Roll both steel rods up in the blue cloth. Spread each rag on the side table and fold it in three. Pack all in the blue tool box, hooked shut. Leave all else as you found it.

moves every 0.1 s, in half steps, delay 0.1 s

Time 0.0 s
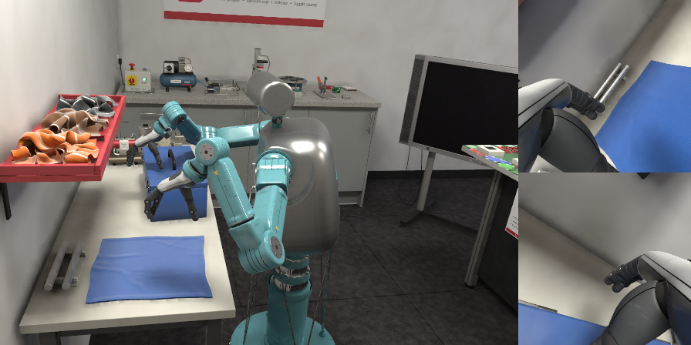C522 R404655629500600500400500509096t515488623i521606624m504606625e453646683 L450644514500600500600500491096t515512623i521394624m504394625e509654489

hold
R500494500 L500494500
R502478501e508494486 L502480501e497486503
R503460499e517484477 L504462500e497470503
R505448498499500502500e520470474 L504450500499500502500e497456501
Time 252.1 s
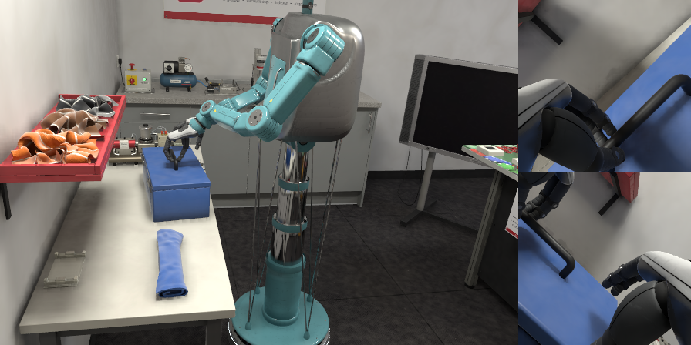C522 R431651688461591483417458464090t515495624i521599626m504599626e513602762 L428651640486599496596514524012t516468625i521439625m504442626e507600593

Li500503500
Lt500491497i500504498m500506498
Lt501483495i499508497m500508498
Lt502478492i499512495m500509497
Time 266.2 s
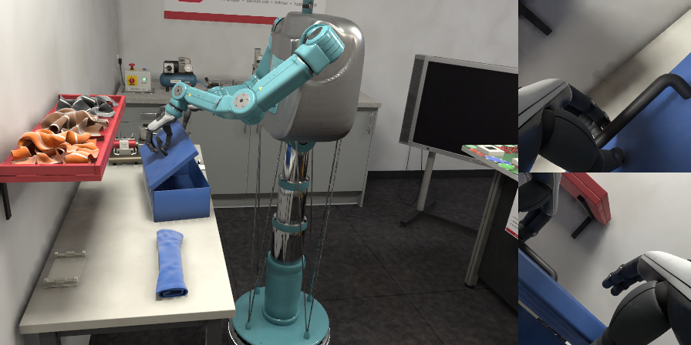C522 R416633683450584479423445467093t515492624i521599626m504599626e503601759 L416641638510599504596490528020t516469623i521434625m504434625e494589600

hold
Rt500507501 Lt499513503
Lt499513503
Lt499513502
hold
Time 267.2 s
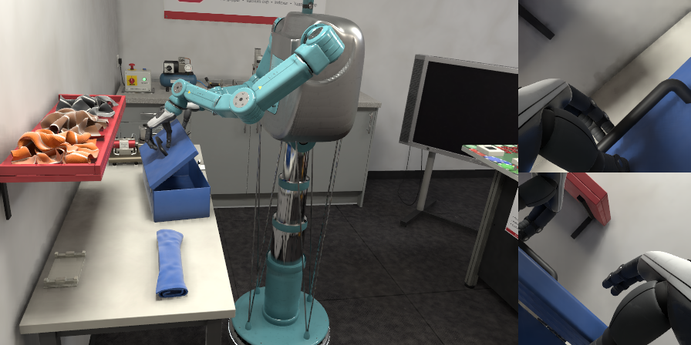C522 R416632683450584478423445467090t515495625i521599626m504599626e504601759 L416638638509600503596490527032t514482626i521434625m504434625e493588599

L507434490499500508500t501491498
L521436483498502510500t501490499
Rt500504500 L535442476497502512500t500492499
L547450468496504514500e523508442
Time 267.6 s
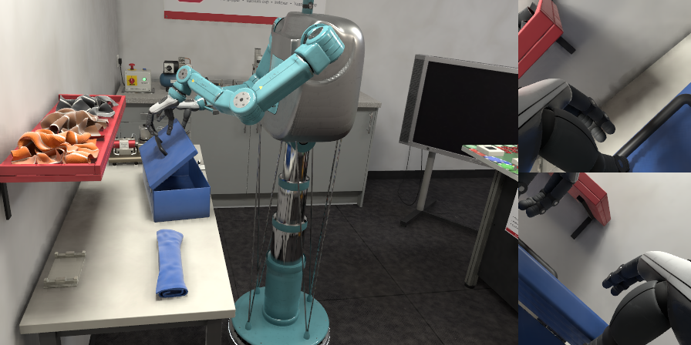C522 R416632683450584478423445467089t515496625i521599626m504599626e503601759 L418624636503600501596497527028t515477625i521434625m504434625e494588593

Rt500503500 L552454462494504513500
L553458460494504513500
Rt500501500 L546458459496506514500
Rt499500500 L544458456498508514500
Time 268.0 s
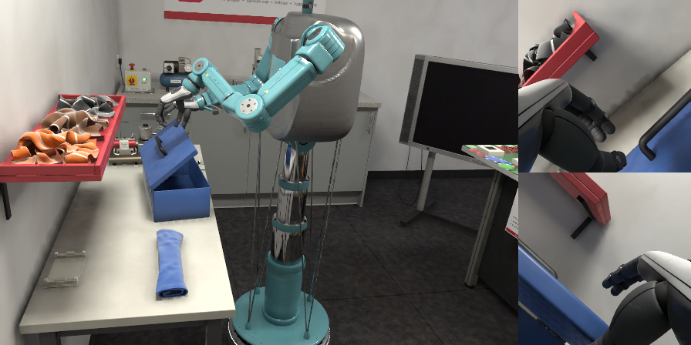C522 R416632683450584478423445467087t515497625i521599626m504599626e503601759 L428614628492600498597508524023t515473624i521434625m504434625e500590581

L541462451497508512500
L539464447497508512500
Rt500500501 L537464446496508514500
L536464444498506514500
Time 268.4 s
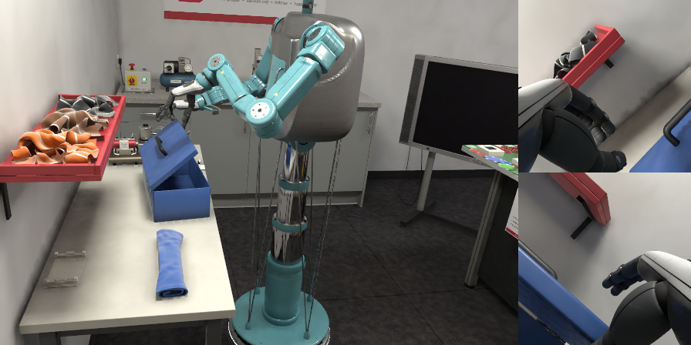C522 R416632683450584478423445467089t515496624i521599626m504599626e503601759 L436605618482598497597519518023t515473624i521434625m504434625e508590568

L537468442498506514500
L530474446497506512500e552474436
L524480451498506510500
Rt500505500 L516486463499504508500
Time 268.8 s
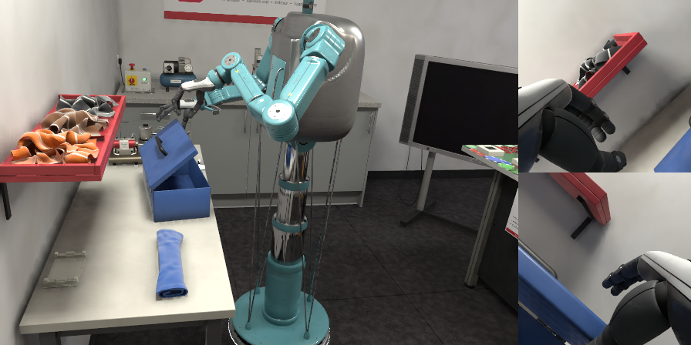C522 R416632683450584479423445467092t515492624i521599626m504599626e503601759 L443598607471596496595529513023t515473624i521434625m504434625e519586555

L510492476
Rt500505500 L503496488499502502500
hold
Rt500502500
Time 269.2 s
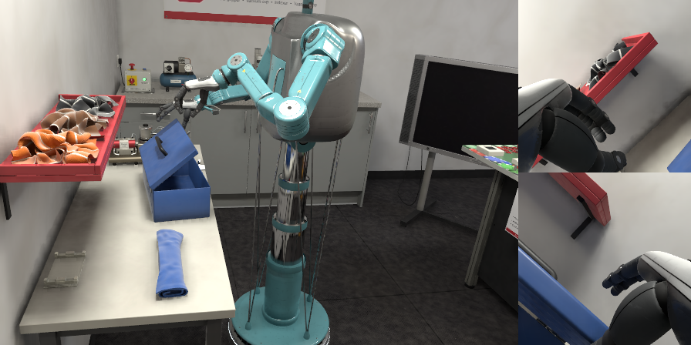C522 R416632683450584479423445467089t515495624i521599626m504599626e503601759 L446596601467594496594533510023t515473624i521434625m504434625e526583549

L500500500
Rt500503500m500499499
R502504501501500498500t500502501i500494500m500494500
R504506502i500490500m500488500
R502502501502500495500t500501500i500490499m500488500
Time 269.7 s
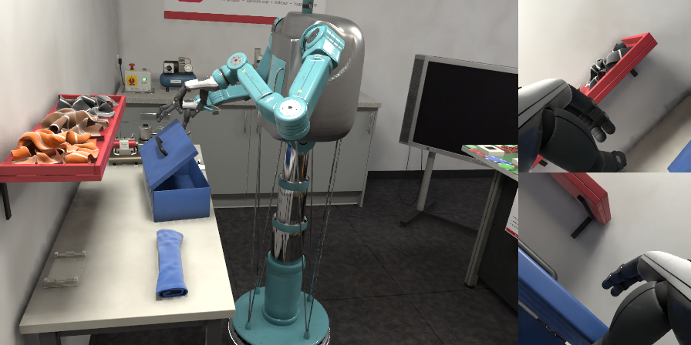C522 R416633683450584479423446467085t515496624i521595626m504596625e503601759 L446596601467594496594533510023t515473624i521434625m504434625e526583549

R496494500503500493500t500501500i500491499m500488500
R488486497503500493500i500490500m500488500
R485480495504500491500i500488500m500488500
R481476494505500489500i500488500m500488500
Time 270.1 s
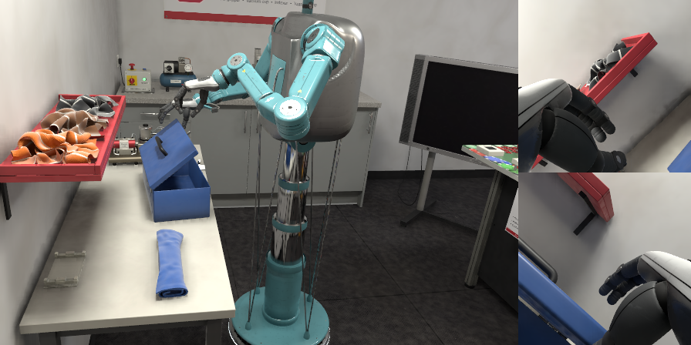C522 R415632683454587481420450466072t516494624i521583625m504580626e501600760 L446596601467594496594533510023t515473624i521434625m504434625e526583549

R477476492506500487500i500489500m500495500
R467472490506500487500i500495500m500495500
R458470486506500487500t499505501i500499500m500499500
R451470483506500485500t499514502i500497499m500497499
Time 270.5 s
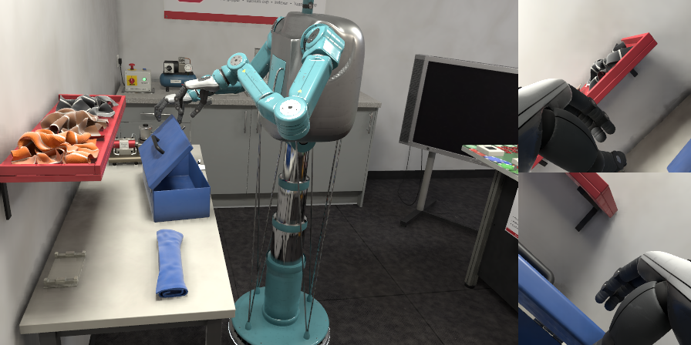C522 R410627681462591484416458465063t516494624i521571626m504572625e492596759 L446596601467594496594533510023t515473624i521434625m504434625e526583549

R446474483506498485500t500525502i500490497m500495498
R445478482506498485500t501534500i500484495m500491497
R443480481506500487500t501527499m500493498
R447484481505500489500t501523495i499487497m500490498
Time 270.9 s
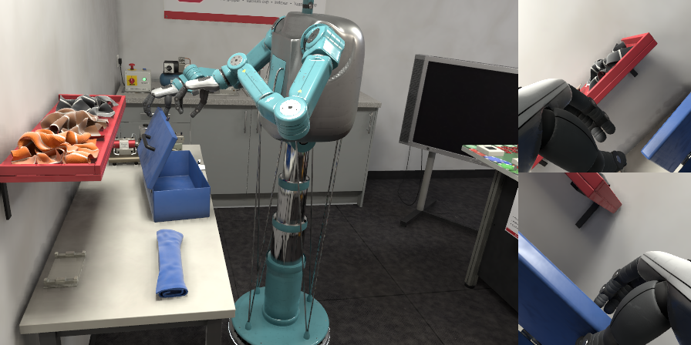C522 R400622678471595488413469463030t516517626i521559622m504565623e479591752 L446596601467594496594533510023t515473624i521434625m504434625e526583549

R452486481504500491500t499499499i500507504m500500502
R455490482503500493500t499500500i500515505m500508503
R457492483503500493500i501517504
R460496487503500493500t499502500i501508501
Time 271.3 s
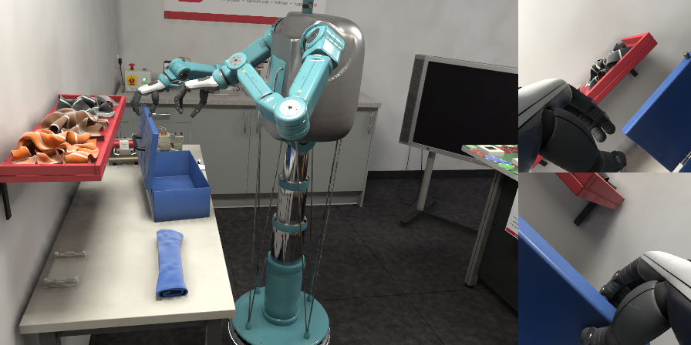C522 R391619674477597491411475462025t516522624i521563625m504563624e470587744 L446596601467594496594533510023t515473624i521434625m504434625e526583549

R462498488503500493500t499502500i500501500
R466500487502500495500i500497499
R468502488502500495500t499502500
R471502492t500501500
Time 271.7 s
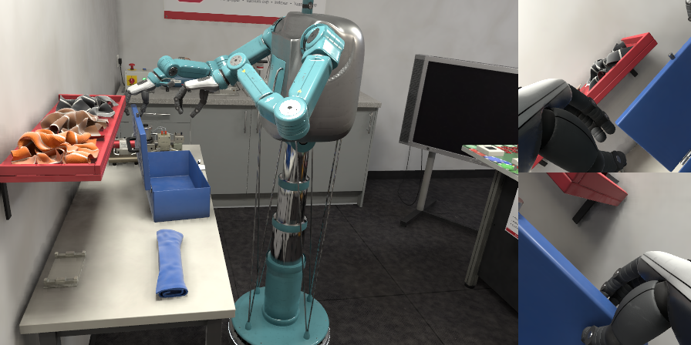C522 R382619671483598493410482461030t515524625i521570626m504569625e465582736 L445596601467594496594533510023t515473624i521434625m504434625e526583549

R475502491502500496500
R483502495502500496500t501499500
R489502495
R495502498
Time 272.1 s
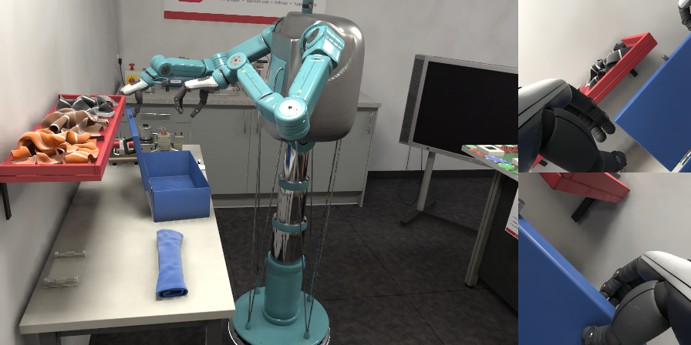C522 R378620670486599494409485461030t515524625i521569625m504569625e461579731 L446596601467594496594533510023t515473624i521434625m504434625e526583549

hold
Rt500502499
hold
Rt500501499i500502500m500502500 Lt500502500i501498500m500498500
R499490502t501498500i500505500m500505500 L496494498t500507500i501493500m500493500
R499478502501502498500t501497500e492486508 L490486498501500503500t500513500i500487500m500487500
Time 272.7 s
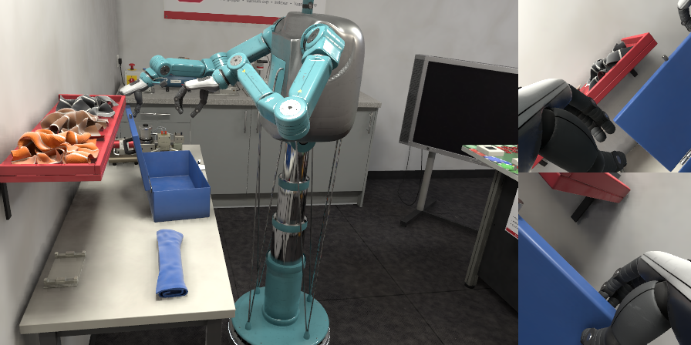C522 R378620670486599494409485461033t515522624i521570625m504570625e461579730 L446596601467594496594533510025t515473624i521433625m504433625e526583549

R500460500 L481476498t500516500i500484500m500484500
R504448502t500498500 L477470498
R511436505497500501500 L472466499
R516432507497500503500 L472464499
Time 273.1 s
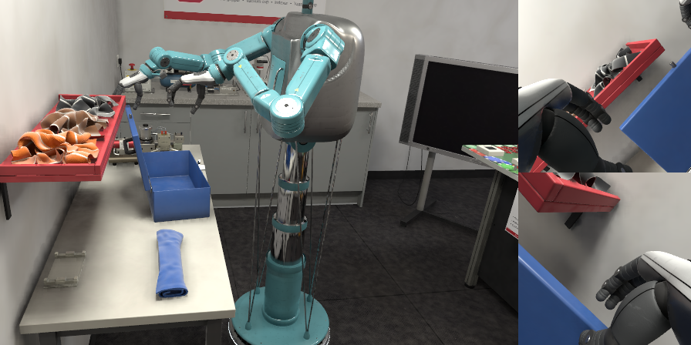C522 R378610670486599495409485462040t516519624i521574625m504574625e459576731 L441591600466594497593534510057t515489625i521417625m504417625e522581549

R522432505498502505500 L471464500500498500500
R525432502498502505500 L472464499
R533434499497504507500 L472464499
R541438496497504507500 L473464497
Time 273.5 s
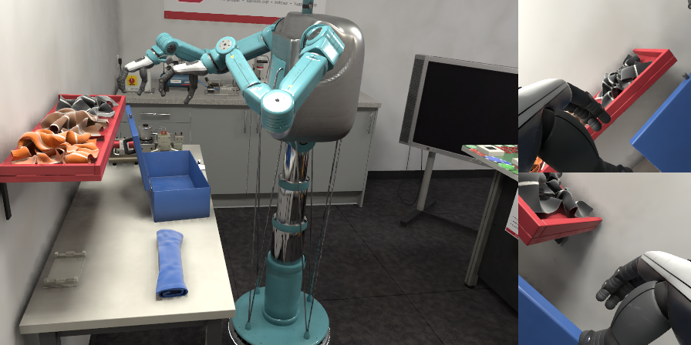C522 R383596671482598492409481463040t515519624i521574625m504574625e459574736 L435583600466594496593534511059t515490624i521416625m504416625e515579552

R548440495497506507500 L472464499501500498500
R548442495497506507500 L472466499
R548442495497506507500 L471466500
R546442494499506506500 L470466500500500500500
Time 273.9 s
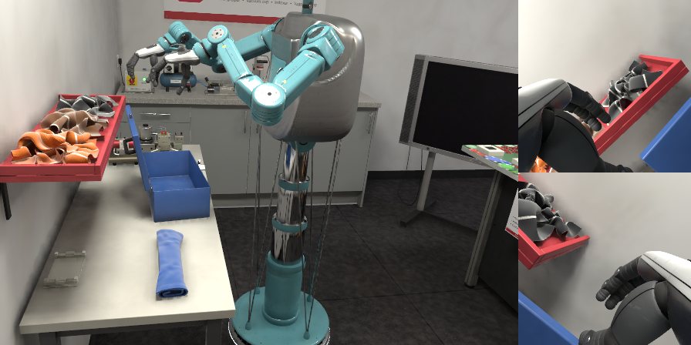C522 R392583670476597491409474468040t515519624i521574625m504574625e460573740 L430576600467594497594533511059t515490624i521416625m504416625e508575554

R545442487500506504500e489480495 L469466502
R543444482498504504500 L467466501499500497500
R538452479499504502500 L470470500
R530460481499504502500 L474476499
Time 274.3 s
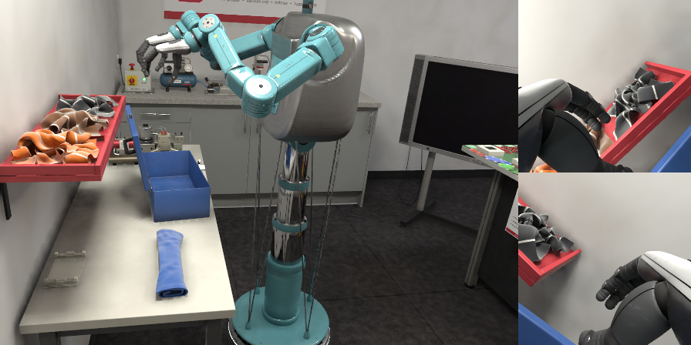C522 R402571667471595491409470472040t515519624i521574625m504574625e458570739 L423569600469595496594531511059t515490624i521416625m504416625e502571557

R522470484 L482482501
R516480489500502500500 L487488501
R509490495 L493494501
hold
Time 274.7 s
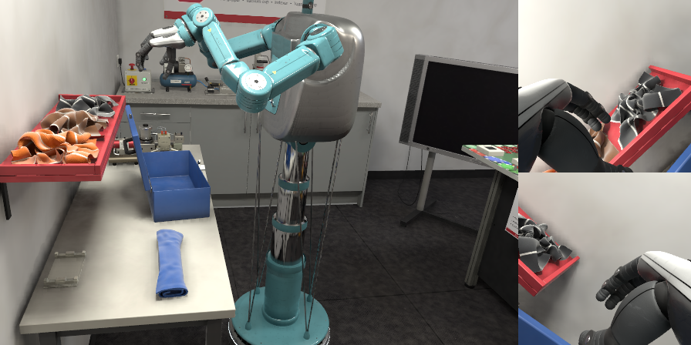C522 R406565664471595491409469474040t515519624i521574625m504574625e456568735 L419565600469595496594531511059t515490624i521416625m504416625e498568559

hold
hold
B502506500
B506517500
B510530500
